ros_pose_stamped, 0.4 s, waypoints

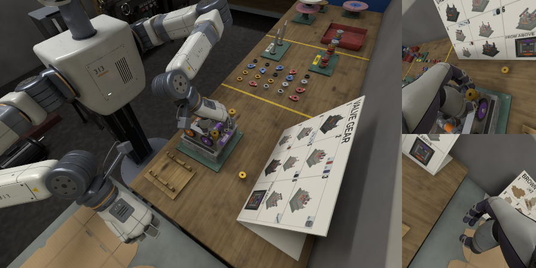R 563 -284 136, 0 0 -100, 100 5 0, 24, tips 15 27 124, 23 66 126, 7 67 125, -9 40 66, -21 39 59. L 555 29 164, 0 -1 -100, -69 -72 1, 21, tips 15 -28 124, 23 -65 126, 6 -65 125, -10 -40 66, -21 -39 59. Camera 766 -271 657, -40 44 -80, 80 60 -6
right_pose: {position: {x: 0.5630, y: -0.2845, z: 0.1360}, orientation: {x: -0.689, y: -0.725, z: 0.002, w: 0.001}}
right_gripper: {position: 0.0243}
right_thumb: {thumb_x: 0.0149, thumb_y: 0.0272, thumb_z: 0.1240}
right_index: {index_x: 0.0235, index_y: 0.0663, index_z: 0.1255}
right_middle: {middle_x: 0.0065, middle_y: 0.0667, middle_z: 0.1251}
right_ring: {ring_x: -0.0095, ring_y: 0.0401, ring_z: 0.0659}
right_little: {little_x: -0.0211, little_y: 0.0386, little_z: 0.0593}
left_pose: {position: {x: 0.5555, y: 0.0292, z: 0.1635}, orientation: {x: 0.928, y: -0.373, z: 0.002, w: 0.004}}
left_gripper: {position: 0.0213}
left_thumb: {thumb_x: 0.0150, thumb_y: -0.0283, thumb_z: 0.1244}
left_index: {index_x: 0.0234, index_y: -0.0646, index_z: 0.1256}
left_middle: {middle_x: 0.0059, middle_y: -0.0647, middle_z: 0.1249}
left_ring: {ring_x: -0.0100, ring_y: -0.0398, ring_z: 0.0656}
left_little: {little_x: -0.0212, little_y: -0.0393, little_z: 0.0593}

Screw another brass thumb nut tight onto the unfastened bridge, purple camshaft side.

right_pose: {position: {x: 0.5629, y: -0.2844, z: 0.1361}, orientation: {x: -0.689, y: -0.725, z: 0.002, w: 0.001}}
right_gripper: {position: 0.0244}
right_thumb: {thumb_x: 0.0152, thumb_y: 0.0275, thumb_z: 0.1238}
right_index: {index_x: 0.0234, index_y: 0.0662, index_z: 0.1255}
right_little: {little_x: -0.0213, little_y: 0.0391, little_z: 0.0586}
left_pose: {position: {x: 0.5555, y: 0.0289, z: 0.1656}, orientation: {x: 0.963, y: -0.270, z: 0.002, w: 0.000}}
left_gripper: {position: 0.0054}
left_thumb: {thumb_x: 0.0155, thumb_y: -0.0324, thumb_z: 0.1236}
left_index: {index_x: 0.0237, index_y: -0.0609, index_z: 0.1249}
left_middle: {middle_x: 0.0060, middle_y: -0.0625, middle_z: 0.1243}
left_ring: {ring_x: -0.0100, ring_y: -0.0399, ring_z: 0.0658}
left_little: {little_x: -0.0208, little_y: -0.0392, little_z: 0.0590}
